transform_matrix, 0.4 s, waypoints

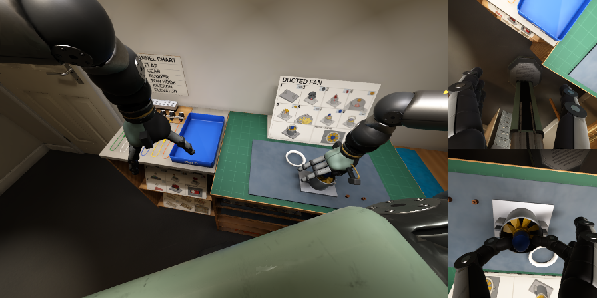R 291 -477 937, 1 0 -100, 28 96 0, 29, tips 0 -25 129, 23 89 139, 0 22 131, -23 89 139. L 405 67 1121, 0 0 -100, 0 -100 0, 126, tips 0 76 145, 23 -74 147, 0 -74 147, -23 -74 147. Base. Camera 125 -23 1469, 59 -17 -79, -28 -96 0
right matrix: -0.959 0.284 0.005 0.291 0.284 0.959 -0.003 -0.477 -0.006 -0.001 -1.000 0.937; gripper: 0.029; thumb: 0.000 -0.025 0.129; index: 0.023 0.089 0.139; middle: 0.000 0.022 0.131; ring: -0.023 0.089 0.139
left matrix: 1.000 0.001 -0.003 0.405 0.001 -1.000 0.002 0.067 -0.003 -0.002 -1.000 1.121; gripper: 0.126; thumb: 0.000 0.076 0.145; index: 0.023 -0.074 0.147; middle: 0.000 -0.074 0.147; ring: -0.023 -0.074 0.147
base: 0.000 0.000 0.000

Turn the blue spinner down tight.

right matrix: -0.791 -0.611 0.012 0.290 -0.611 0.792 0.003 -0.477 -0.011 -0.005 -1.000 0.937; thumb: 0.000 -0.024 0.129; index: 0.023 0.096 0.134; middle: 0.000 0.023 0.131; ring: -0.023 0.097 0.134
left matrix: 1.000 0.001 -0.003 0.405 0.001 -1.000 0.003 0.067 -0.003 -0.003 -1.000 1.121
